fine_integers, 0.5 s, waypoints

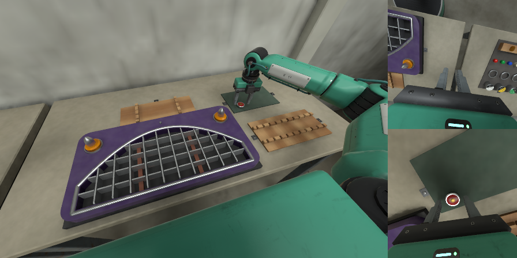R 596 -415 885, -1 1 -100, -21 -98 -1, 56. L 413 482 1107, 0 0 -100, -1 100 0, 22. Base. Head -17 50. Camera 128 -22 1346, 61 -19 -77, -29 -96 0
59644,-41513,88547,-31119,3357,104,5618,41333,48245,110729,-88,31384,19,2239,0,0,0,-2959,8740

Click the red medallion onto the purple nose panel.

59706,-41531,87109,-31117,3360,67,5618,41317,48255,110732,-88,31382,3,2239,0,2,-3,-2962,8741
